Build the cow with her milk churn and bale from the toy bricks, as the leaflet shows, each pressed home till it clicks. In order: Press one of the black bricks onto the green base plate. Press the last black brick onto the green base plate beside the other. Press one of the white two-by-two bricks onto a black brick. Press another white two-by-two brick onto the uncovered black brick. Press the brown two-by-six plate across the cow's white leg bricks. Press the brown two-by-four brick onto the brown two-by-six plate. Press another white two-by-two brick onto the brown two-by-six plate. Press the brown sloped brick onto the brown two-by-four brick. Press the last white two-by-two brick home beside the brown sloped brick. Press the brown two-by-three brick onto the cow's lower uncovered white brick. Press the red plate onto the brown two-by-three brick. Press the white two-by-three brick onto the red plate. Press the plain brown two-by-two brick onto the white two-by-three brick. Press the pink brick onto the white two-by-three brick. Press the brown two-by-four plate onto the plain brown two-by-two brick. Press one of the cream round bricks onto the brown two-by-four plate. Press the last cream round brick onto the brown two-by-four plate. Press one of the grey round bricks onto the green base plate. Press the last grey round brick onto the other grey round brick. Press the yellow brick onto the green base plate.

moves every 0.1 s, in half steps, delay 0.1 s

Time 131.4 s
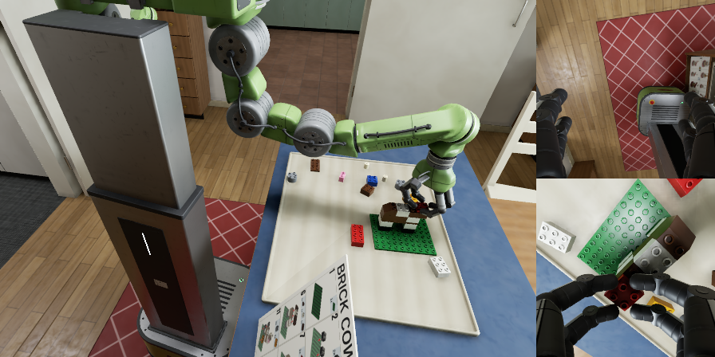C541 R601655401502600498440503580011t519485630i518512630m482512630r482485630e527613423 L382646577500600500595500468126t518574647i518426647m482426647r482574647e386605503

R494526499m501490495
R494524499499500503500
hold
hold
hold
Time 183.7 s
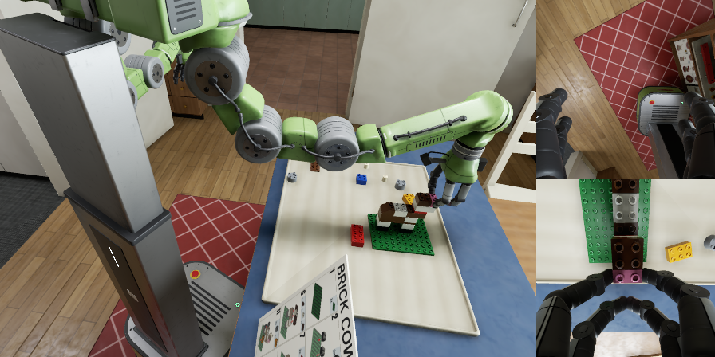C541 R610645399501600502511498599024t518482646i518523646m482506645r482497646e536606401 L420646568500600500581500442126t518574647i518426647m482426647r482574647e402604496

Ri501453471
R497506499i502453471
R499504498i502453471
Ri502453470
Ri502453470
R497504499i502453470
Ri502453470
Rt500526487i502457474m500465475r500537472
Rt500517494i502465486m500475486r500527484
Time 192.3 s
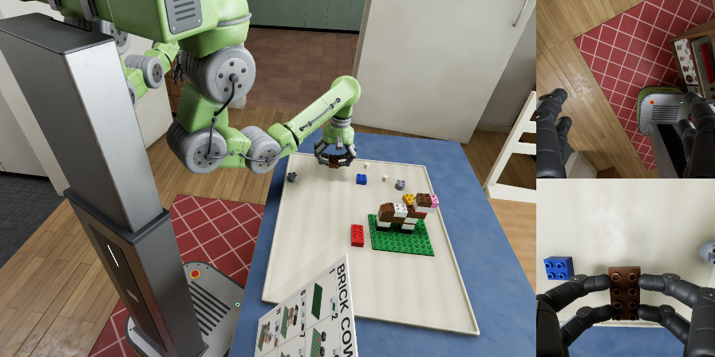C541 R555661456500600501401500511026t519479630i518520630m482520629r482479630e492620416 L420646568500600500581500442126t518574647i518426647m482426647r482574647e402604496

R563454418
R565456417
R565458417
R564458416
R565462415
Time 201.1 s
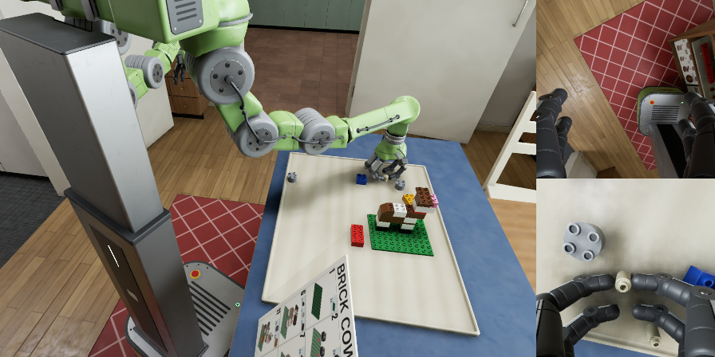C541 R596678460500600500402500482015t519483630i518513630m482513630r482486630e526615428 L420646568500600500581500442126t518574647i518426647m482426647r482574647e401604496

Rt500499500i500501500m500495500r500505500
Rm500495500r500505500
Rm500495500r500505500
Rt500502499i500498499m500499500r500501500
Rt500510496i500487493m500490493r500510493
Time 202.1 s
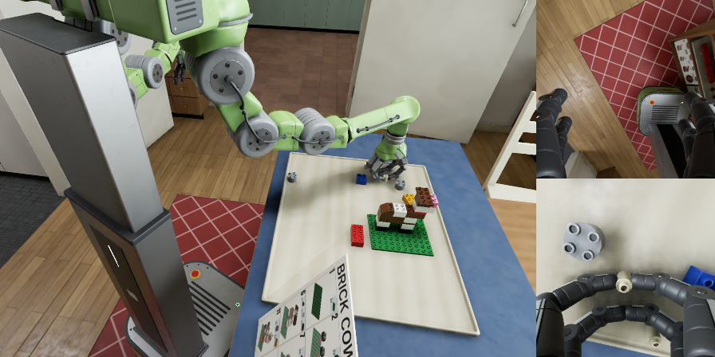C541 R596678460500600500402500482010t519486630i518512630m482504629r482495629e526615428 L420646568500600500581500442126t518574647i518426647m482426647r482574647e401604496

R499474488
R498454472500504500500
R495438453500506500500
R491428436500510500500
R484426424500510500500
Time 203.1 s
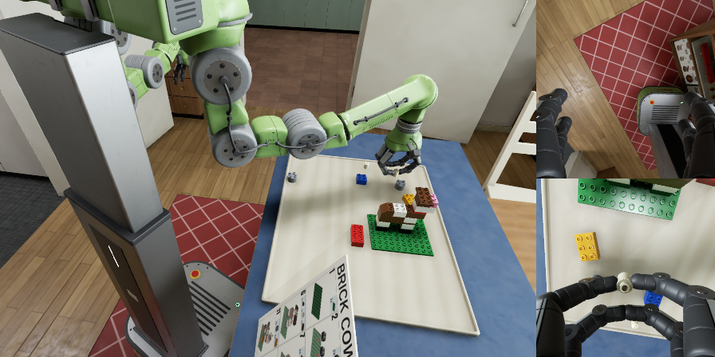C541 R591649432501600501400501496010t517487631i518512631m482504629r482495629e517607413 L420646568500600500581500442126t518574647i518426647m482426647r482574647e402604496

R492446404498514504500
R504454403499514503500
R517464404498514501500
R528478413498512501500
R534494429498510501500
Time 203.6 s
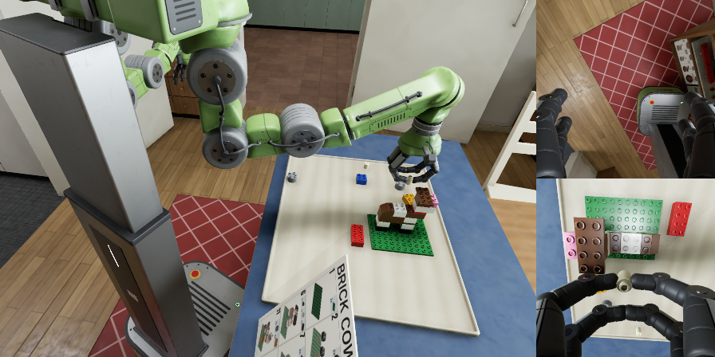C541 R591638411500600501400500507010t519487631i518512631m482504629r482495629e517600406 L420646568500600500581500442126t518574647i518426647m482426647r482574647e402604496

R530510451
R517520472499504498500e517498489
R507520488e505500497
hold
hold
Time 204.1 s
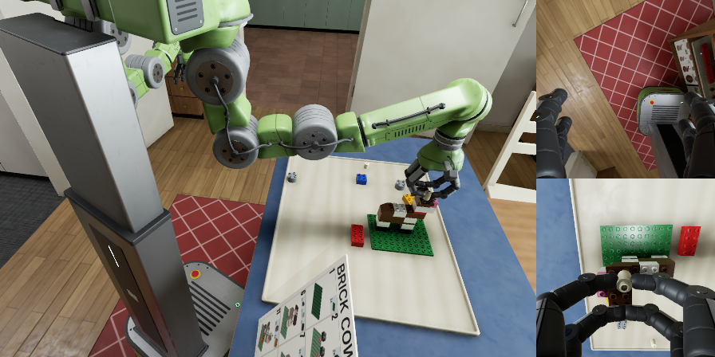C541 R597640399500600500401500512010t520487631i518512631m482504629r482495629e523599402 L420646568500600500581500442126t518574647i518426647m482426647r482574647e402604496

hold
hold
hold
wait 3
R494504499504500502500
R493506500507500503500
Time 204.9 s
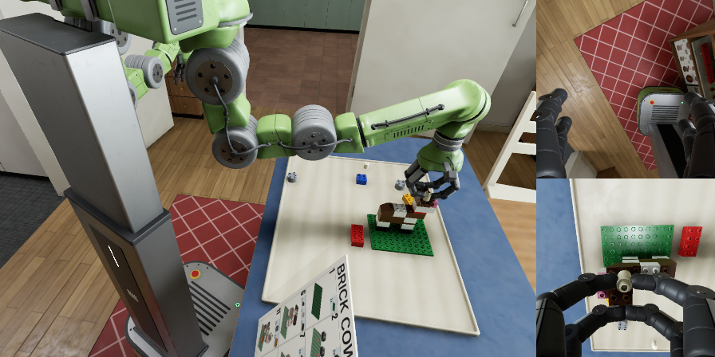C541 R597640399500600500401500512010t520487631i518512631m482504629r482495629e523599402 L420646568500600500581500442126t518574647i518426647m482426647r482574647e402604496

R496506501
R497506499
R497508499
R497510499
R497512499
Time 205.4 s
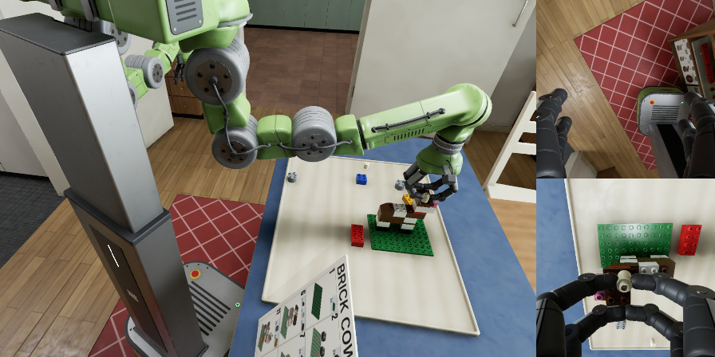C541 R597642399499600503401499512010t520487631i518512631m482504629r482495629e523600401 L420646568500600500581500442126t518574647i518426647m482426647r482574647e402604496

R496516501
hold
hold
hold
R498508501t499510494i500483490m500486491r500514491
R498504501t500499500i500499500m500499500r500501500
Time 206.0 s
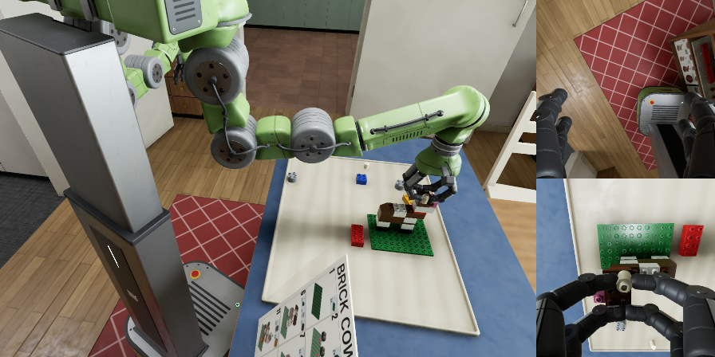C541 R596642399499600503401499512010t520487631i518512631m482504629r482495629e522601401 L420646568500600500581500442126t518574647i518426647m482426647r482574647e402604496

Ri500501500m500501500r500499500
R497502499t500498500r500499500
R497502499t500498500i500502500m500501499r500499499
Rt500498500i500502500m500502499r500498499
R497498499t500492500i500508500m500512500r500489500
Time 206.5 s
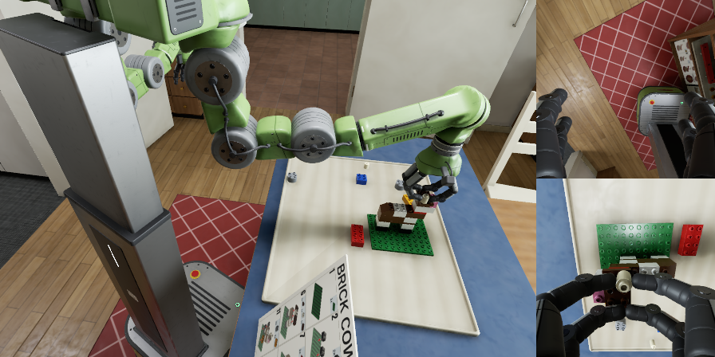C541 R596642399499600503401498512014t519484631i518514631m482507630r482492630e522600401 L420646568500600500581500442126t518574647i518426647m482426647r482574647e402604496

R498494501t499491500i500510500m500516501r500486501
R497484509500502500500t499494500i500507499r500488501
R494476526t499500500r500493501
R491478554502504499500i500501500e496478519
R486490579504506499500e492488527
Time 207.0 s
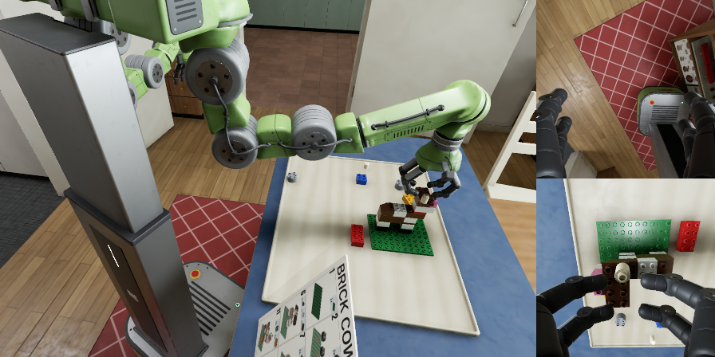C541 R596639402499600503401498513031t518476631i518523630m482522631r482478630e522599402 L420646568500600500581500442126t518574647i518426647m482426647r482574647e402604496

R483506596506508498500r500499500e489502534
R482518602506508498500
R483526603504508499500
R484530601504508499500
R483536599506508498500
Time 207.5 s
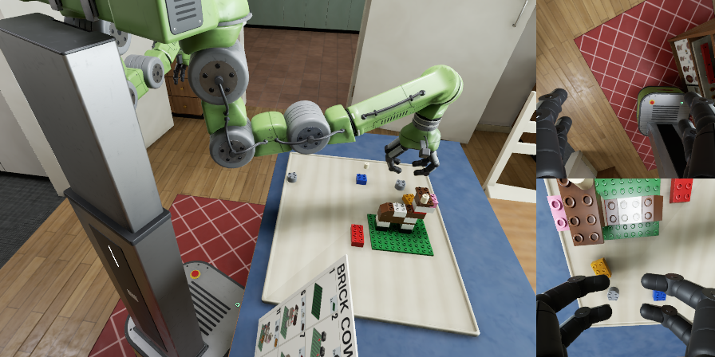C541 R593641426500600506402499519031t518477631i518524631m482523631r482477631e520601411 L420646568500600500581500442126t518574647i518426647m482426647r482574647e402604496

R484538598506508498500
R484542598506508498500
R485544595506508498500
R484548593506508498500
R485548592507508496500
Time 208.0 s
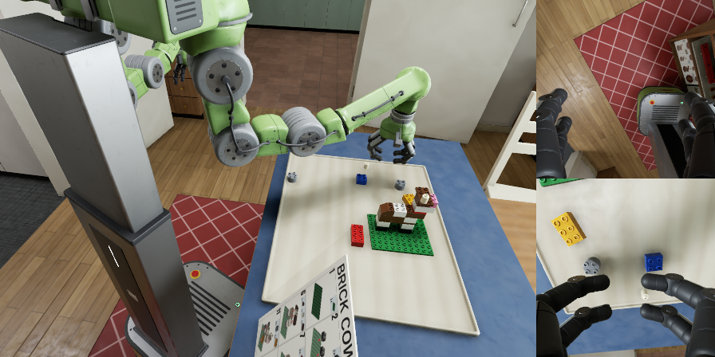C541 R589652454502599510404499527031t518477631i518524631m482523631r482477631e518612422 L420646568500600500581500442126t518574647i518426647m482426647r482574647e402604496

R487554588505508497500
R487556581505506497500
R490556567505504497500
R490552550505504497500
R496544529
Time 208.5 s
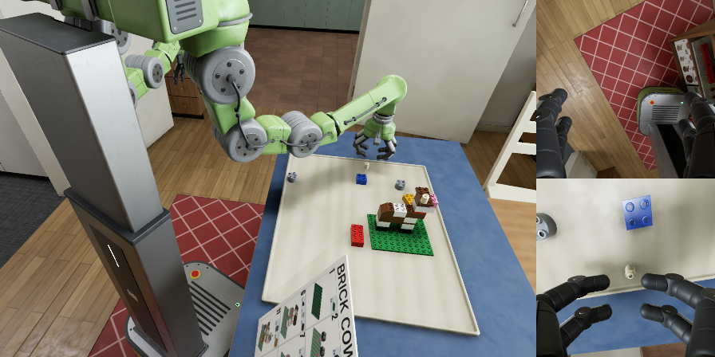C541 R587664473504599513405500532031t518477631i518524631m482523631r482477631e517617428 L420646568500600500581500442126t518574647i518426647m482426647r482574647e401604496

R497534514
R499520503502502499500
hold
R499502498
hold
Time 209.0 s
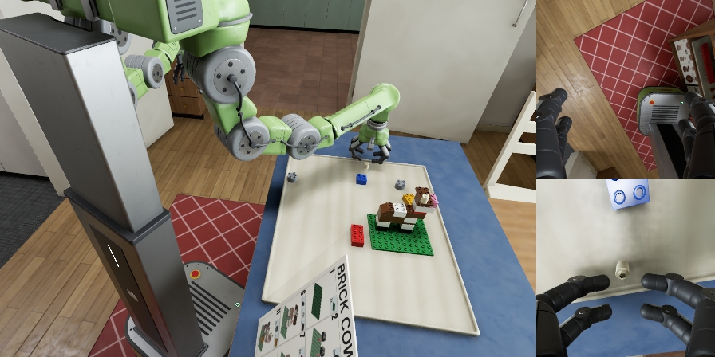C541 R586672478505599514406500534031t518477631i518524631m482523631r482477631e517620430 L420646568500600500581500442126t518574647i518426647m482426647r482574647e401604496

hold
R501504497
R505508497
R505516497
R501522497
R499522498
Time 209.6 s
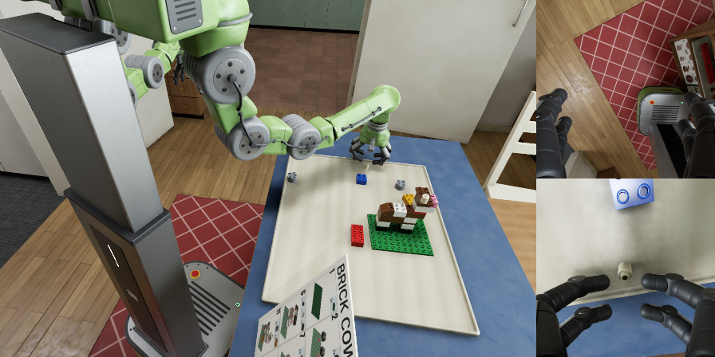C541 R587674478505599514406500534031t518477631i518524631m482523631r482477631e517621430 L420646568500600500581500442126t518574647i518426647m482426647r482574647e401604496

R499518498
R499510498
hold
hold
Rt500503500i500497500m500497500r500503500
Rt500505500i500495500m500495500r500505500
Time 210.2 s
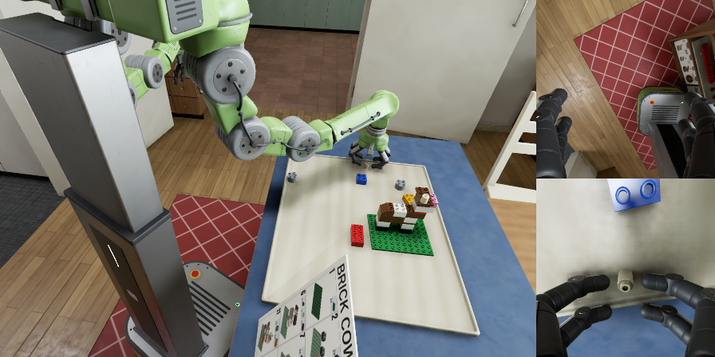C541 R587677477505599514406500534030t518477631i518523631m482523631r482477631e517622429 L420646568500600500581500442126t518574647i518426647m482426647r482574647e401604496

Ri500495500m500495500r500505500
Rt500503500i500495500m500495500r500505500
Rt500502500i500495500m500495500r500505500
Rt500502500i500495500m500495500r500505500
Rt500503500i500495500m500495500r500505500
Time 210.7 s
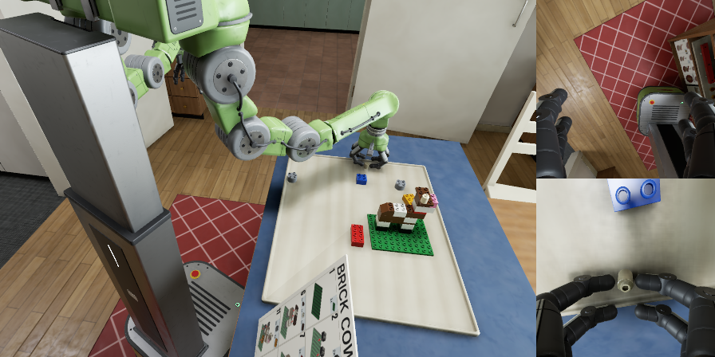C541 R587677477505599514406500534018t518483631i518517631m482516631r482483631e517622429 L420646568500600500581500442126t518574647i518426647m482426647r482574647e401604496

Rt500504500i500495500m500495500r500505500
Rt500501500i500497500m500495500r500505500
Rt500499499i500500499m500495500r500505500
Rm500495500r500505500
Rm500495500r500505500
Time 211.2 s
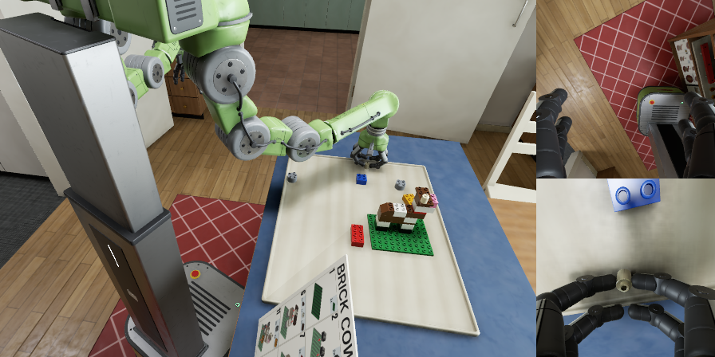C541 R587677477505599514406500534013t518484631i518513631m482509631r482491631e517622429 L420646568500600500581500442126t518574647i518426647m482426647r482574647e401604496

Rt500509496i500488494m500491494r500509494
Rt500516491i500478486m500482485r500518485
R499498498t500520487i500472479m500475477r500525477
R499484491500498500500m500476479r500524479
R503466479t501519487i500471478m500476480r500524480
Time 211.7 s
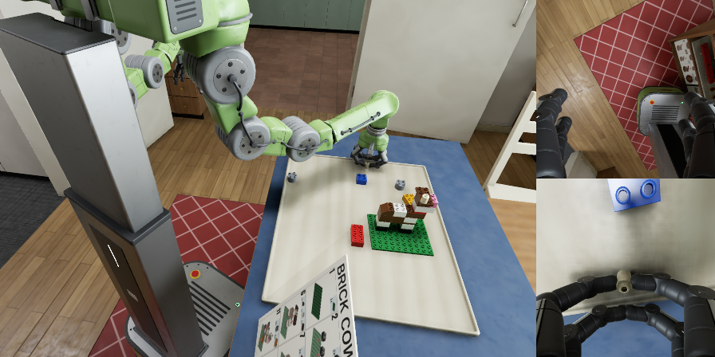C541 R587676477505599514406500534010t517486630i518512630m482505629r482495628e517621429 L420646568500600500581500442126t518574647i518426647m482426647r482574647e401604496

R506448459500496500500
R509438438500494500500
R513432423500492500500
R515434415500492500500
R516438409498492501500
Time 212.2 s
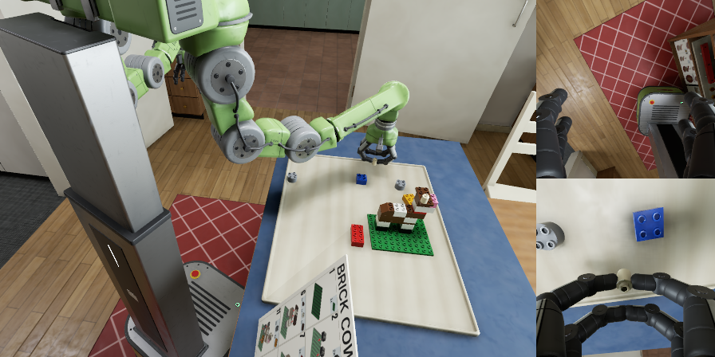C541 R589661464505599515404500529010t519486630i518512631m482505629r482495628e517617422 L420646568500600500581500442126t518574647i518426647m482426647r482574647e401604496

R516442407499490503500
R516442407498490501500
R517446404498490501500
R516448402498490501500
R516450399498490501500
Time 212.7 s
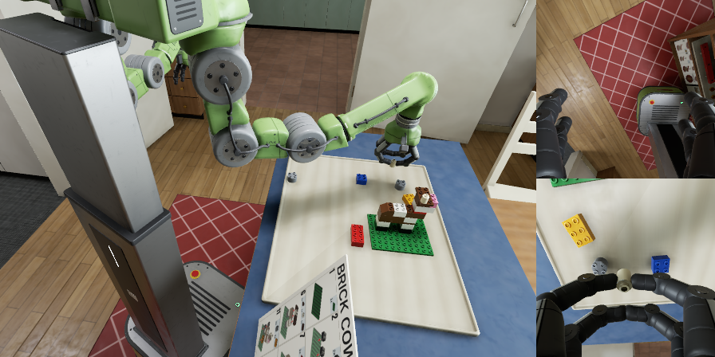C541 R593646440504599515402500521010t519486630i518512631m482505629r482495628e520609413 L420646568500600500581500442126t518574647i518426647m482426647r482574647e401604496

R516458402498490501500
R515464405498492501500
R513478416498492501500
R512490429500494500500
R507506454500496500500
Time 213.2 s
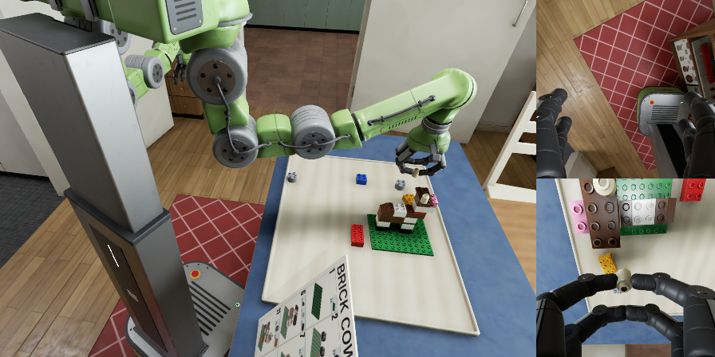C541 R597637417502599515401499514010t519486630i518512631m482505629r482495628e523600404 L420646568500600500581500442126t518574647i518426647m482426647r482574647e402604496

R504516473
R499516488
R498508497499500498500
hold
hold
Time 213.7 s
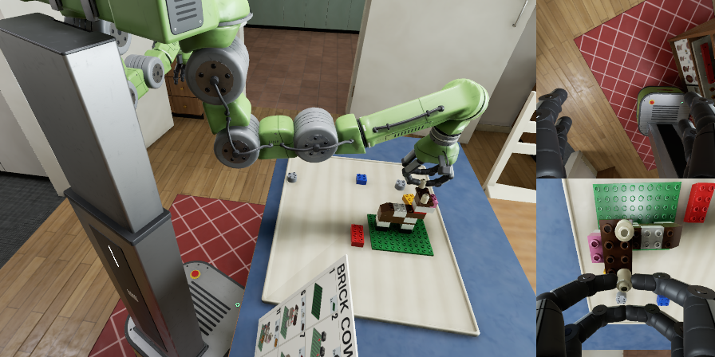C541 R599640412502599515401500512010t519486630i518512631m482505629r482495628e523602403 L420646568500600500581500442126t518574647i518426647m482426647r482574647e402604496

hold
hold
R496500498506500501500i501471477
R494500499511500502500i501471477
R496504498510500500500i501471477
R497508499i501471477
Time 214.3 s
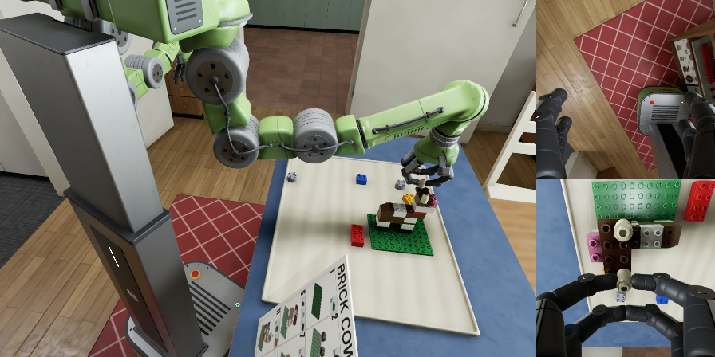C541 R598639412501598520401499512010t519486630i518512631m482505629r482495628e523602402 L420646568500600500581500442126t518574647i518426647m482426647r482574647e402604496

R497510499i502471477
R497510499i502471477
R497512499i502471477
R497514499t499519487i502471477
R497512499i502471477
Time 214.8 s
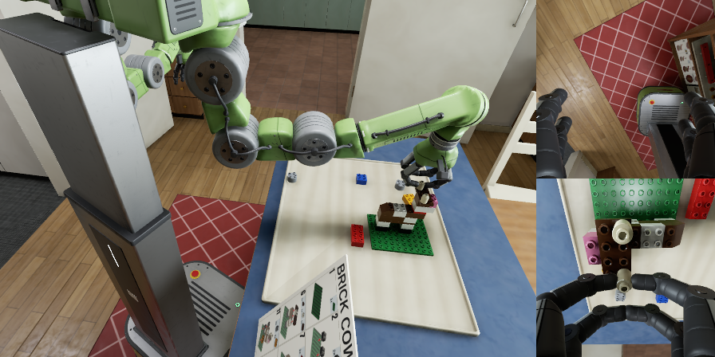C541 R598641412502598520401499512010t519486630i518512630m482505629r482495628e523604402 L420646568500600500581500442126t518574647i518426647m482426647r482574647e402604496

Ri502471477
Ri502471477
Ri502471478
Rt500515491i502476484m500481486r500519486
R497506499t500505497i501491496m500492496r500507496
R497504499t500499500i500500501m500500501r500500501
R497502499t500499500i500501500m500501500r500499500
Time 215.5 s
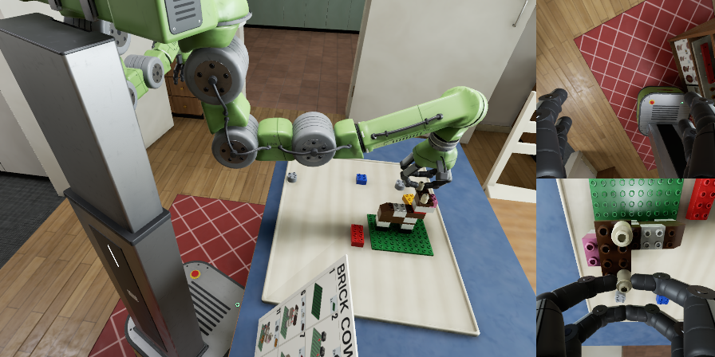C541 R598642412501598520401499512011t518485630i518512631m482506630r482494629e523604402 L420646568500600500581500442126t518574647i518426647m482426647r482574647e402604496

Rt500498500i500502500m500502499r500499499
R497500499t500498500i500502500m500502499r500498499
Rt500495500i500505500m500507500r500493500
R497496499t500491501i500509500m500513501r500487501
R497494499t500494500i500507499m500512501r500488501
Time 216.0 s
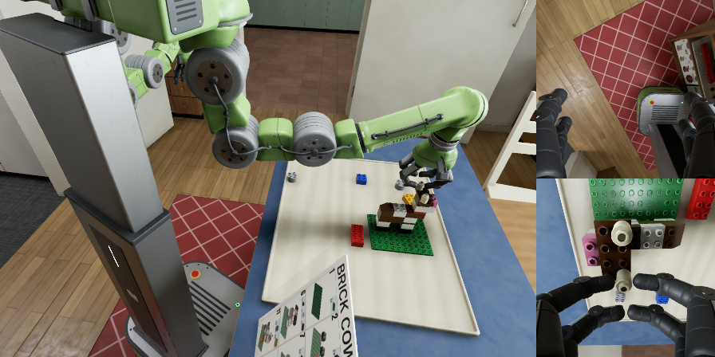C541 R598641412501598521401499512023t518479631i518518631m482513630r482487629e523603402 L420646568500600500581500442126t518574647i518426647m482426647r482574647e402604496

R499486498t500499500i500504500
R499478498i500501500r500496501
R497470499
R497470499m500501500
R498480501
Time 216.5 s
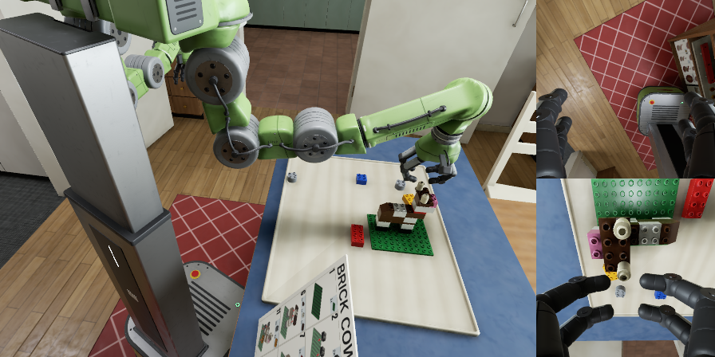C541 R598635412502598521401499512028t518478631i518522631m482521630r482479631e524599402 L420646568500600500581500442126t518574647i518426647m482426647r482574647e402604496

hold
R497500499
hold
Rr500499500
Rt501494506i500506506m500506506r500494506
Rt501478515i500522515m500522515r500478515
Rt500462516i500540516m500540516r500460516
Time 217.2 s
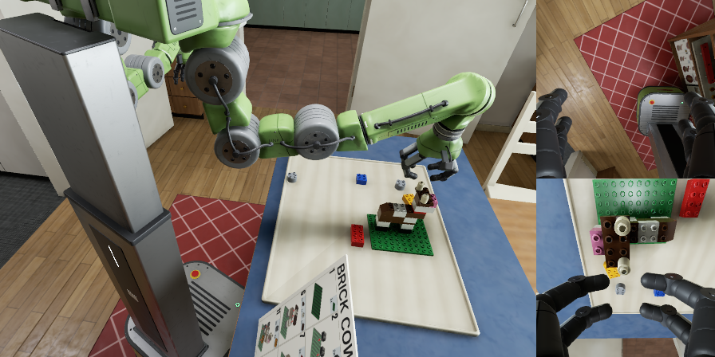C541 R598634412501598521401499512044t519470639i518530638m482529638r482471638e524599402 L420646568500600500581500442126t518574647i518426647m482426647r482574647e402604496

Rt500461509i500543509m500544509r500456509
hold
Rt500485498i500514498m500515498r500486498
Rm500504499
hold
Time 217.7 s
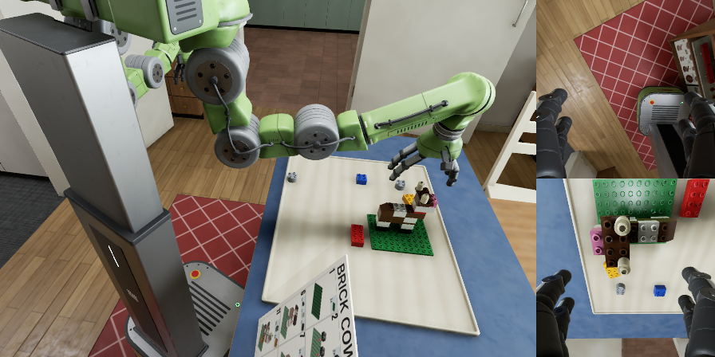C541 R598634412501598521401499512126t518428647i518573647m482573647r482427647e524599402 L420646568500600500581500442126t518574647i518426647m482426647r482574647e402604496

Rt500504500i500498500m500497500r500502500
R498498504t500513500i500492500m500492500r500508500
R501494509t500513500i500488500m500488500r500512500e503480505 Le501496502
R502496518t500509500i500489500m500489500r500511500e504480507
R504504527503502501500t500505500i500489500m500489500r500511500e506492508
